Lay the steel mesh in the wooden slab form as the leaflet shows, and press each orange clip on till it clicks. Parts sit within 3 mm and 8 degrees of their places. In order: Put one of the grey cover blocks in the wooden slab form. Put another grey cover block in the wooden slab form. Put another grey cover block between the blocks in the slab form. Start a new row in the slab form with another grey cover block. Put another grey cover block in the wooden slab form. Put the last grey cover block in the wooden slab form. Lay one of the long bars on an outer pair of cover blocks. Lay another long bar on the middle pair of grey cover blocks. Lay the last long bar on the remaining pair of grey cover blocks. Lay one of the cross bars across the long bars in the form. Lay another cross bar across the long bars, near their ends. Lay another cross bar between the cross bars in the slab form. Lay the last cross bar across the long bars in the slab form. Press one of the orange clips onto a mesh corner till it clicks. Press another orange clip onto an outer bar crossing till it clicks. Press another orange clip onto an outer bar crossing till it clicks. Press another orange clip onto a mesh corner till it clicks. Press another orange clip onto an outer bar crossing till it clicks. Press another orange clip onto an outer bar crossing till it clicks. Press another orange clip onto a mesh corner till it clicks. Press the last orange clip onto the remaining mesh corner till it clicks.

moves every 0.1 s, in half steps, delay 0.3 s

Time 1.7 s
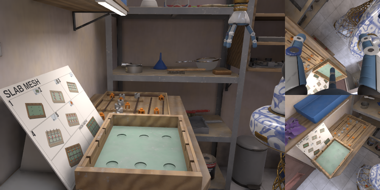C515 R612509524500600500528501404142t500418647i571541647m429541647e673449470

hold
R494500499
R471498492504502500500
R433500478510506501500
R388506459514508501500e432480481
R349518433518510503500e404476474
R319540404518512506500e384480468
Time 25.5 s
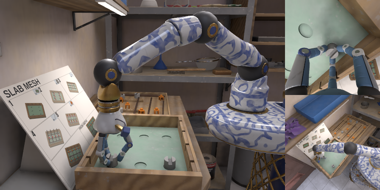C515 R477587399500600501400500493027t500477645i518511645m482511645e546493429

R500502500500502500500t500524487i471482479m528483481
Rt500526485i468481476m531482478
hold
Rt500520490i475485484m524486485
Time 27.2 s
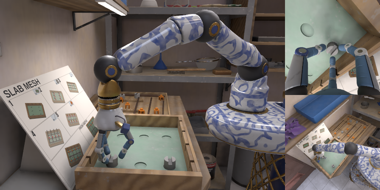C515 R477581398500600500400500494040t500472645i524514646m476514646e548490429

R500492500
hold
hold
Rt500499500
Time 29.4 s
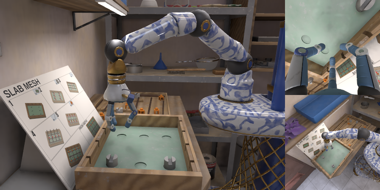C515 R479574434500600501400500494044t500469646i526516647m474515647e550488465

R499488517
R498476539
R496476578
R492482610
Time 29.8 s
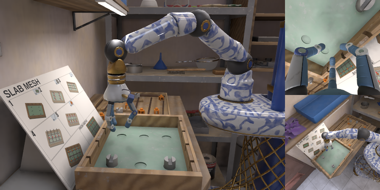C515 R479574434500600501400500494044t500469646i526516647m474515647e550487465

R492490632
R493496638
R491498639
R491498639
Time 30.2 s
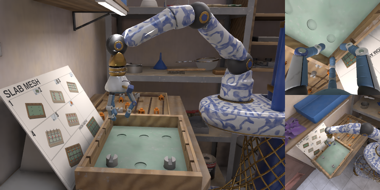C515 R477570455500600500400500494044t500469646i526516647m474515647e551479475

R492498641503498501500
R493500638
R492500636
R491500639500500500500
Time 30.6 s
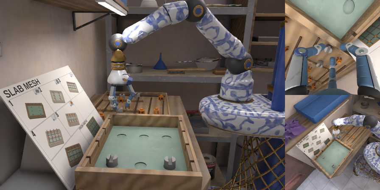C515 R476570484500600501400500493044t500469646i526516647m474515647e550474488

R492500641e486508558
R491500639
R491500639
R491500639
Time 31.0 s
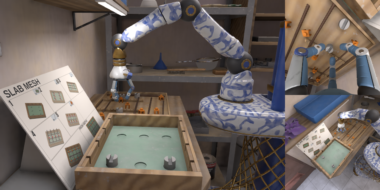C515 R474570513500600501400500493044t500469646i526516647m474515647e548474500

R491498639
R491500639501498502500
R492502641
R492508636
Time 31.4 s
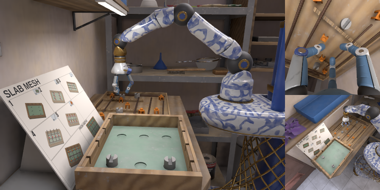C515 R472570546500600501400500493044t500469646i526516647m474515647e544479514

R494522628
R495536611
R497544572
R496544535
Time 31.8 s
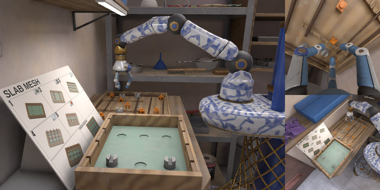C515 R471572570500600501400500492044t500469646i526516647m474515647e540491531

R497530511
hold
hold
hold
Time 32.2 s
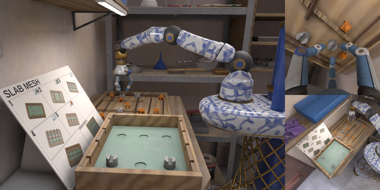C515 R471580580500600501400500492044t500469646i526516647m474515647e538500538

hold
R500516500
R500532500503500501500
R500540500
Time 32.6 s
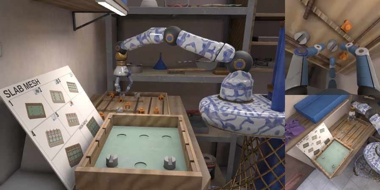C515 R471580580500600502400500492044t500469646i526516647m474515647e538500538

R501534497
R502522499
R500508500
hold
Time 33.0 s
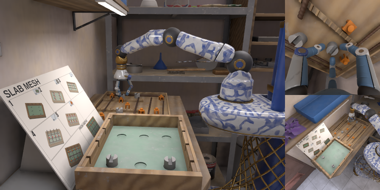C515 R471588580500600503400500492044t500469646i526516647m474515647e538502538

hold
Rt500505500i496497500m504498500
Rt500509500
Rt500504500i496497500m504498500
Rt500504500i496497500m504498500
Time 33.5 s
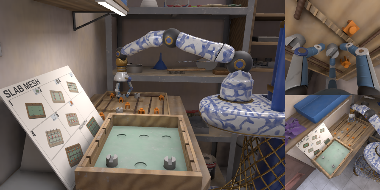C515 R471588580500600503400500492043t500470646i526515647m475515647e537503538

Rt500503500i496498500m504498500
Rt500508497i490495496m510494496
Rt500519491i477487487m522487487
Rt500524487i471483480m528484480
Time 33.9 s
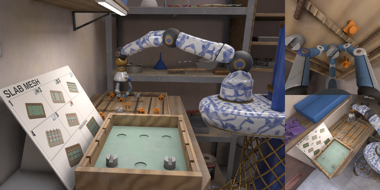C515 R471588580500600503400500492030t500477647i521512647m480512647e537503538

Rt500521489i474485483m525485483
Rt500520490i475485484m524486485
Rm525486485
Rt500521489i474484483m525485484
hold
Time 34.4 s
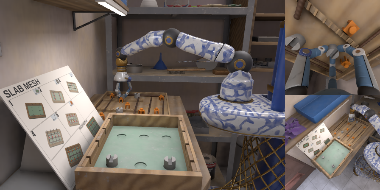C515 R471588580500600503400500492027t500479645i519511646m482511645e537503538

R500488500t500522489i473484482m526485483
R501470497
R504444483t500523488i472483481m527484482
R506420461
R511420430
R514438397499500498500e519420427
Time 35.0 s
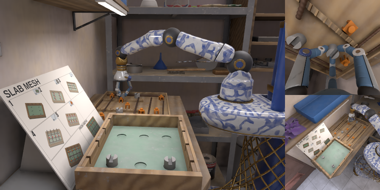C515 R471584580499600503400500492027t500479645i519511646m482511645e538499537

R518464376
R519484366499502498500
R521496363
R520498364
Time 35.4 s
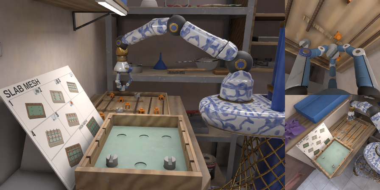C515 R473570564499600503400499492027t500479645i519511646m482511645e543482523

R521498363
R522498364
R521500365497502499500
R521500365t500522488m526485483
